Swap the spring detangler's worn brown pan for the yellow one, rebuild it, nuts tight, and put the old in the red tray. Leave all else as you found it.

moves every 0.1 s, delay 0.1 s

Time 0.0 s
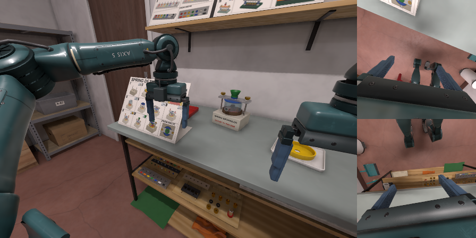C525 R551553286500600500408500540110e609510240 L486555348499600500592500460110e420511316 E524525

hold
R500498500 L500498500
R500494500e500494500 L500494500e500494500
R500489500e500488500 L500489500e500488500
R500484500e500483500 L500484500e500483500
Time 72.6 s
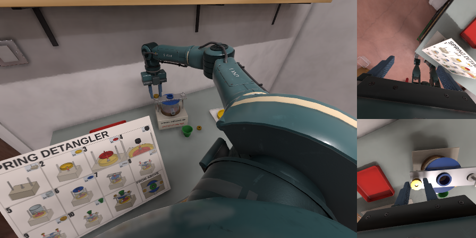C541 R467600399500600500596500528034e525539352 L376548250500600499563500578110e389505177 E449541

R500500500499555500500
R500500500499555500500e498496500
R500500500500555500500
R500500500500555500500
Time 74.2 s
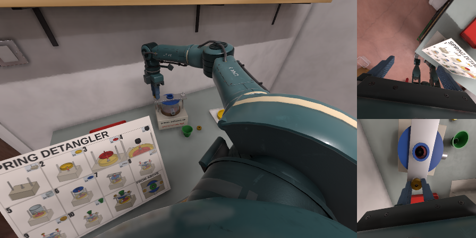C541 R467600399501600500565499424025e525538352 L376548250500600499563500578110e389505177 E449541

R500500500501445501500
R500500500500445500500
R500500500500445500500
R500500500501445501500
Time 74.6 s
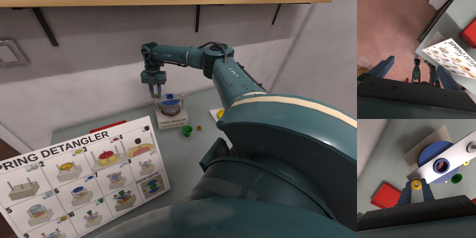C541 R467600399501600500600499497025e525539352 L376548250500600499563500578110e389505177 E449541

R500500500501444501500e502497500
R500500500500444501500
R500500500500445500500
R500500500500445501500
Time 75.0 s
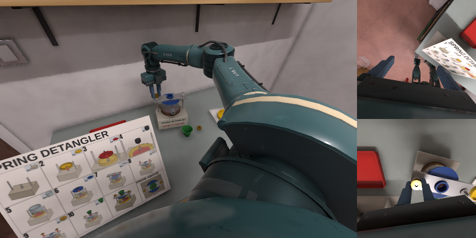C541 R467600399501600500569500573025e525538352 L376548249500600499563500578110e389505177 E449541

R500500500500445501500
R500500500501445500500
R500500500500445501500
R500500500500445501500
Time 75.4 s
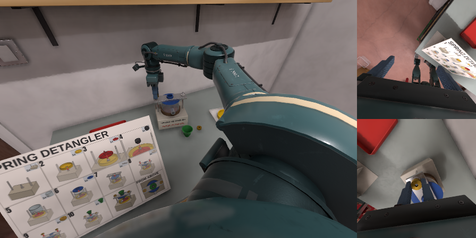C541 R467600399500600500492500600025e525539352 L376548250500600499563500578110e389505177 E449541

R500500500501445500500
R500500500501445500500
R500500500500444501500e500498500
R500500500500444501500
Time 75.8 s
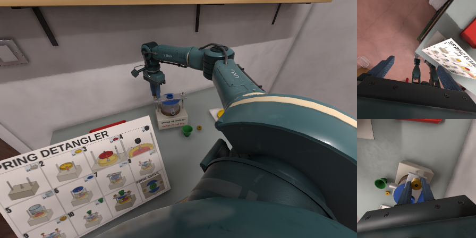C541 R467600399500600500421500561025e525540352 L376548250500600499563500578110e389505177 E449541

R500500500501445501500
R500500500501445501500
R500500500501445501500
R500500500500448500500
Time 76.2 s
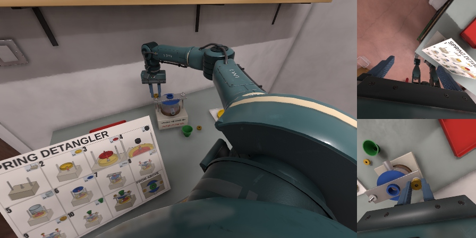C541 R467600399500600500402500482025e525540352 L376548250500600499563500578110e389505177 E449541

R500500500500468500500
R500500500500489500500
R500500500500498500500
hold
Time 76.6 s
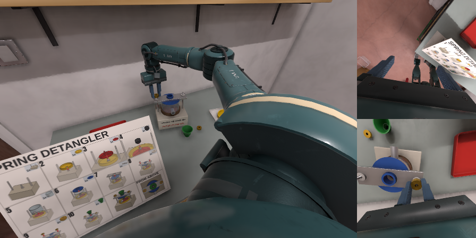C541 R467600399500600500416500446025e525540352 L376548250500600499563500578110e389505177 E449541

R500500500500501500510
R500500500500503500509
R500500500500509500500
R500500500500527500500
R500500500500545500500
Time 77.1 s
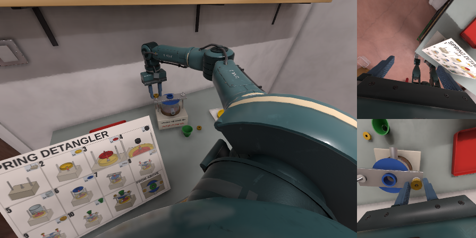C541 R467600399500600500413500451034e525540352 L376548250500600499563500578110e389505177 E449541

R500500500500554500500e500497500
R500500500500555500500
R500500500500555500500
R500500500499555500500
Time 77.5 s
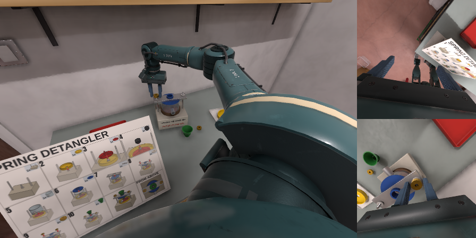C541 R467600399500600500403500524034e525540352 L376548250500600499563500578110e389505177 E449541

R500500500499555500500
R500500500500555500500
R500500500500555500500e500495500
R500500500500556500500
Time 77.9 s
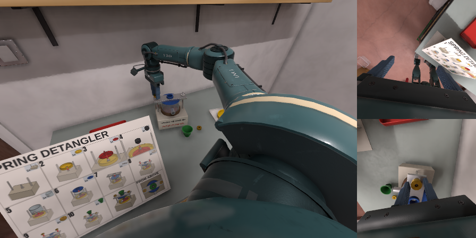C541 R467600399500600500453500588034e525540352 L376548250500600499563500578110e389505177 E449541

R500500500500556500500
R500500500500555500500
R500500500499555500500
R500500500499555500500
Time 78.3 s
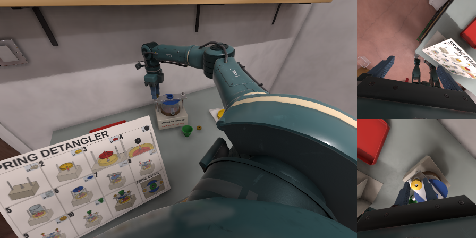C541 R467600399500600500534500594034e525539352 L376548250500600499563500578110e389505177 E449541

R500500500500555500500
R500500500500555499500
R500500500499555500500
R500500500499555500500
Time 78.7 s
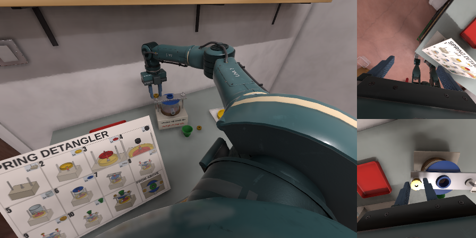C541 R467600399500600500593500538034e525539352 L376548250500600499563500578110e389505177 E449541

R501500500500555500500e501495500
R500500500500555499500
R500500500500555500500
R500500500499555500500
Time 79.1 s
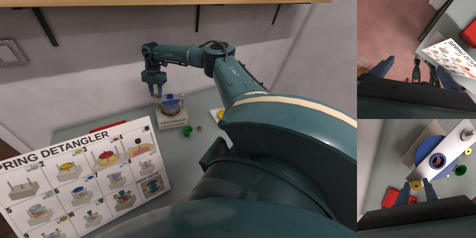C541 R467600399500600500590500457034e525538352 L376548250500600499563500578110e389505177 E449541

R500500500499555500500
R499500500500556500500
R500500500500556500500
R500499500499551500486
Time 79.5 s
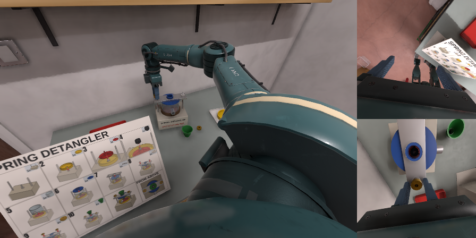C541 R467600399500600500528500404034e525538352 L376548250500600499563500578110e389505177 E449541

R500500500499529500500
R500500500500502500500
R500500500500475500500
R500500500500455500500e498498500
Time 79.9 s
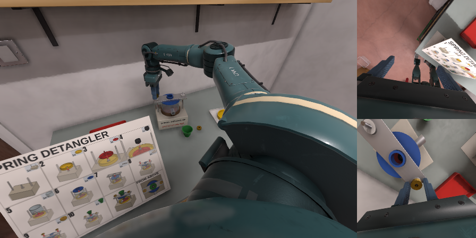C541 R467600399500600500485500401033e525538352 L376548250500600499563500578110e389505177 E449541

R500500500501447500500
R500500500501446500500
R500500500500446500494
R500500500500446500500
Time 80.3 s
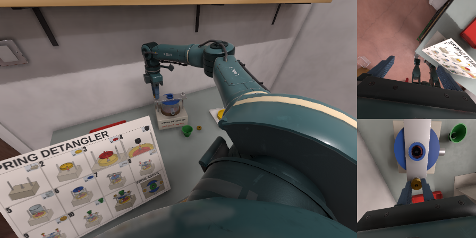C541 R467600399500600500555500417026e525537352 L376548250500600499563500578110e389505177 E449541

R500500500501446500500
R500500500501446500500
R500500500500446501500
R500500500500446501500
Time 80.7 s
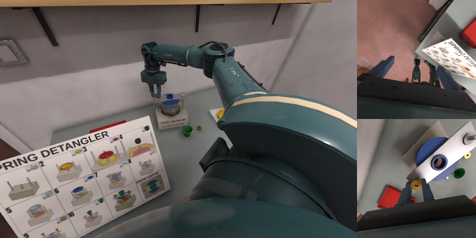C541 R467600399500600500599500483025e525538352 L376548250500600499563500578110e389505177 E449541

R500500500501446501500e500498501
R500500500501445501500
R500500500501445501500
R500500500500446500500
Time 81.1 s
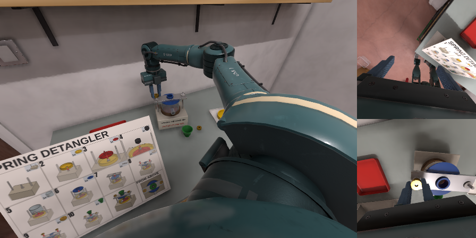C541 R467600399500600500579500561025e525538352 L376548250500600499563500578110e389505177 E449541

R500500500500446500500
R500500500500446501500
R500500500500446501500
R500500500501446501500
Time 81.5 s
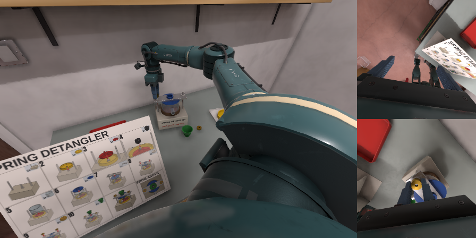C541 R467599399500600500509500600025e525539352 L376548250500600499563500578110e389505177 E449541

R500500500501446501500
R500500500500446500500e500498499
R500500500500446500500
R500500500501446500500
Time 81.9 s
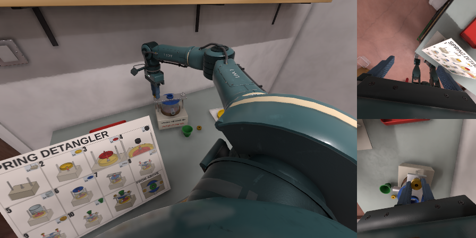C541 R467599399500600500434500575025e525539352 L376548250500600499563500578110e389505177 E449541

R500500500501446500500
R500500500500445501500
R500500500500446501500
R500500500501450500500
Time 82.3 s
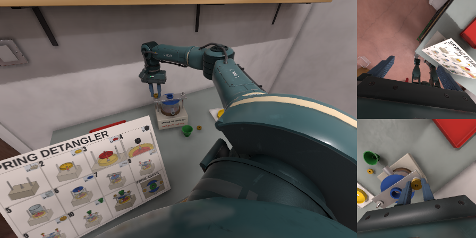C541 R467599399500600500400500502025e525540352 L376548250500600499563500578110e389505177 E449541

R500498500501469500500
R500497500500489500500
R500497500
hold
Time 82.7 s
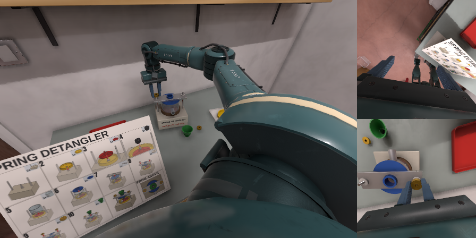C541 R467599399500600500410500456025e526540352 L376548250500600499563500578110e389505177 E449541

hold
hold
R500488500
R499478498500502500500
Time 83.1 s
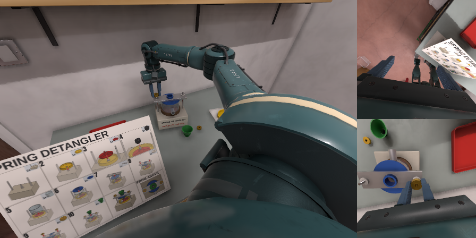C541 R467598399500600500410500456025e525540352 L376548250500600499563500578110e389505177 E449541

R495479492500512500500e501489499
R490487484500524500500e500490500
R485495478500533500500
R483504474499539500500
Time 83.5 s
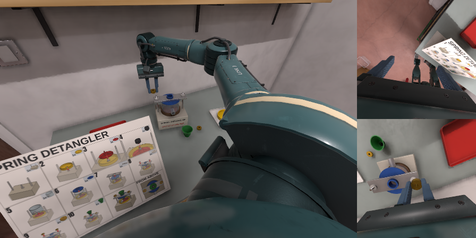C541 R464591394500600501402500479025e526536352 L376548250500600499563500578110e389505177 E449541

R482515473499541500500
R483525474499541500500
R484535476500540500500
R484540477500538500500
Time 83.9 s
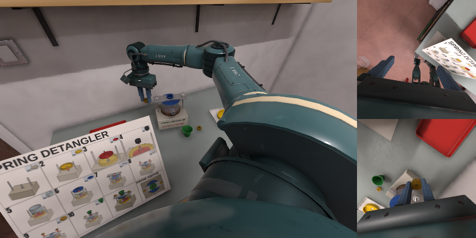C541 R456599383500600500408500539025e525538352 L376548250500600499563500578110e389505177 E449541

R483542476500537500500
R484542477500538500500
R485541478500539500500e487512498
R487539481500537501500e487511498
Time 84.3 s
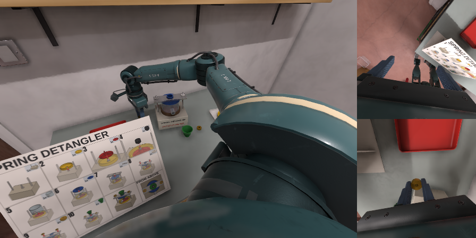C541 R449617372501600500444500583025e520544352 L376548250500600499563500578110e389505177 E449541

R489540484500527501500
R492542488500516500500
R495537493500507500500
R498530497
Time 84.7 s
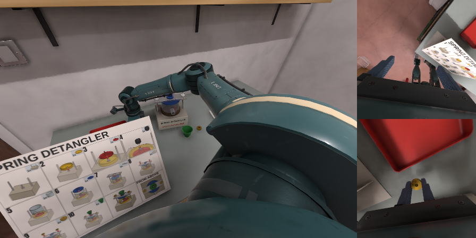C541 R445635366501600500476500597025e513551351 L376548249500600499563500578110e389505177 E449541

R499520499
R500511500
R500504500
hold
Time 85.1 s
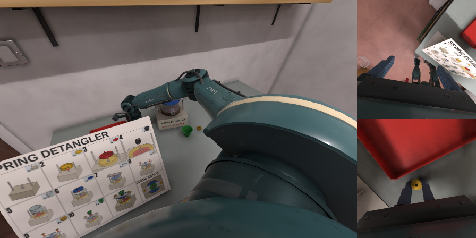C541 R445643365500600500476500597025e511556350 L376548250500600499563500578110e389505177 E449541

hold
R500501500500500500511
hold
hold
R500500500
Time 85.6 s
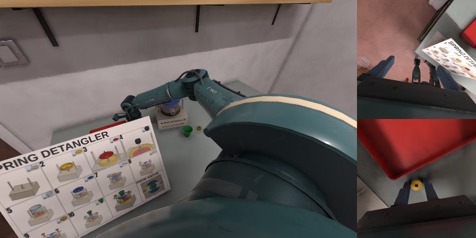C541 R445643365500600500476500597036e511556350 L376548250500600499563500578110e389505177 E449541

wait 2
R500487500
R501473500
R504460503
R508454506500500500497
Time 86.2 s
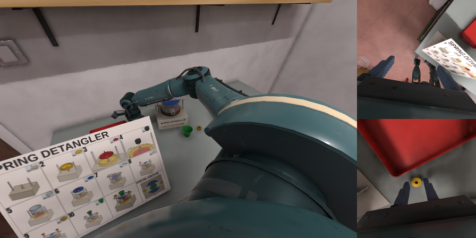C541 R445638365500600500476500597036e513553350 L376548250500600499563500578110e389505177 E449541

R515453511
R522457515
R526460518
R527462519
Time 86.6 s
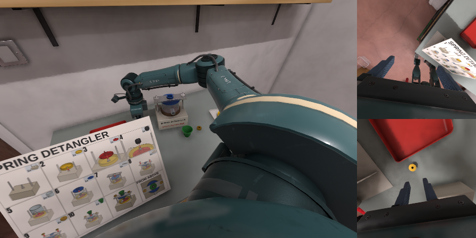C541 R451618370499600501476499597033e522545352 L376548250500600499563500578110e389505177 E449541

R528462520
R529463521
R532468523e521489498
R535473525e521489497
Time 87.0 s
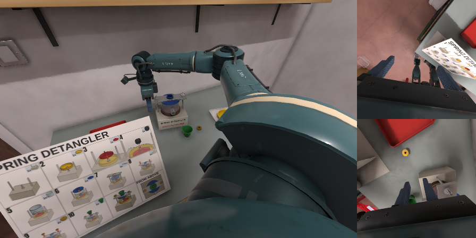C541 R463601379499600501476499597033e533540352 L376548250500600499563500578110e389505177 E449541

R538479527
R539485529
R540493530
R541498530
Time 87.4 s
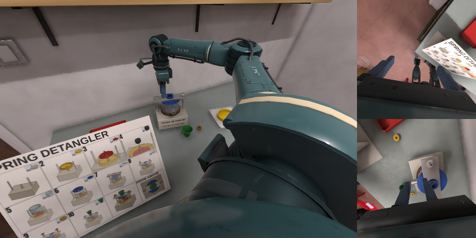C541 R479591391500600500476500597033e543536351 L376548250500600499563500578110e389505177 E449541

R541500530
R539501529500499500500
R529508522
R517513513
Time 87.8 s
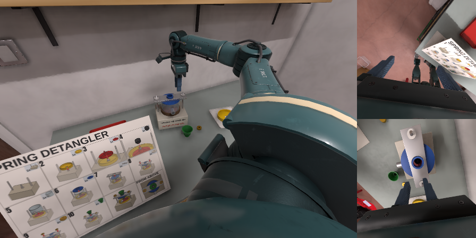C541 R497590404500600500476500597033e549538349 L376548250500600499563500578110e389505177 E449541

R507509506
R502503501
hold
hold
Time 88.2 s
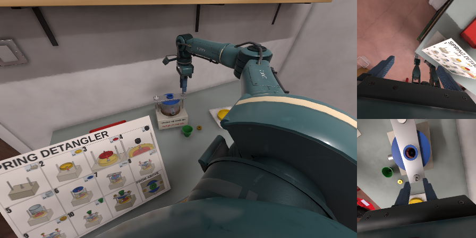C541 R502594407500600500475500597033e549539349 L376548250500600499563500578110e389505177 E449541

hold
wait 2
R500508501
R500516501
R500517501
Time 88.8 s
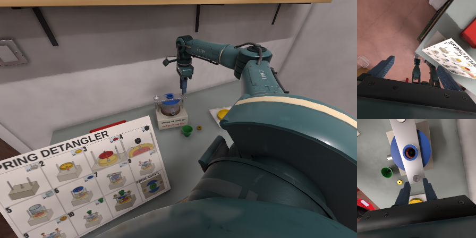C541 R502596408500600500475500597033e549539349 L376548250500600499563500578110e389505177 E449541

R500515500
R500511500
R501508500
R500504500
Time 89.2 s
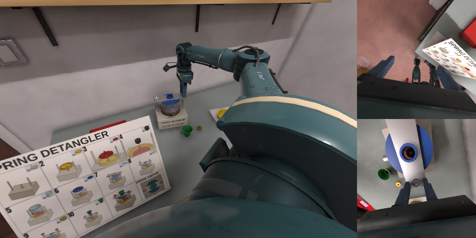C541 R502602408500600500475500597033e549541349 L376548250500600499563500578110e389505177 E449541

hold
hold
R500500500500500500482
hold
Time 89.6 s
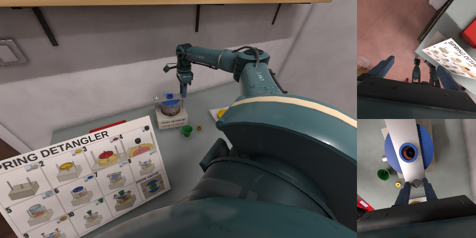C541 R502603408500600500475500597033e549541349 L376548250500600499563500578110e389505177 E449541

hold
hold
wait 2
R500489500
R500476500
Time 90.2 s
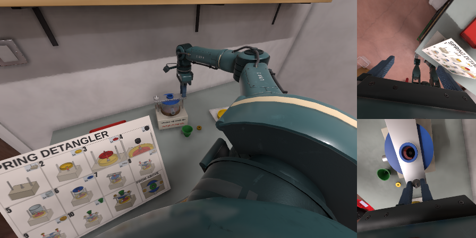C541 R502603408500600500475500597021e549541349 L376548250500600499563500578110e389505177 E449541

R501468499
R503470498
R513489493
R526511488
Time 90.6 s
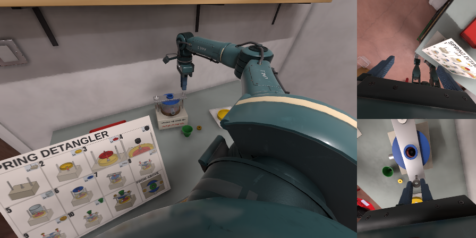C541 R502591407500600500475500597021e550539349 L376548250500600499563500578110e389505177 E449541

R533526486
R534532484
R534534483499501500500
R534534484
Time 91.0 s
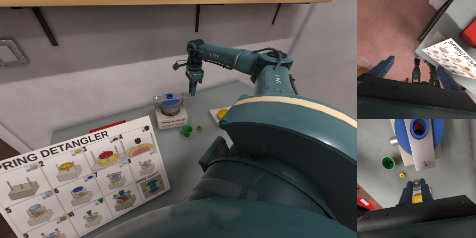C541 R515599401500600500475500597021e563542344 L376548250500600499563500578110e389505177 E449541

R535534484
R535535484500500500500
R533536484
R530537486e517504485
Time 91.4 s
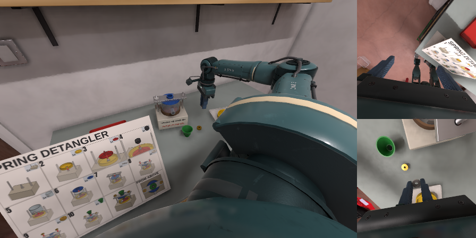C541 R531615394500600500476500597021e575545336 L376548250500600499563500578110e389505177 E449541

R524542489
R516545492
R508540497
R502531500
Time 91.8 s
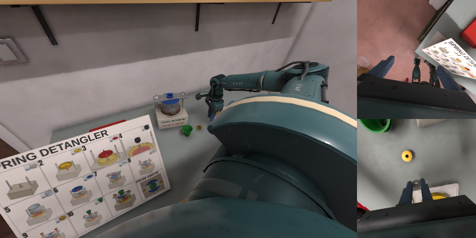C541 R541632389500600499476501597021e579545333 L376547249500600499563500578110e389504177 E449541

R500520500501500500500
R500511500
hold
R500501500
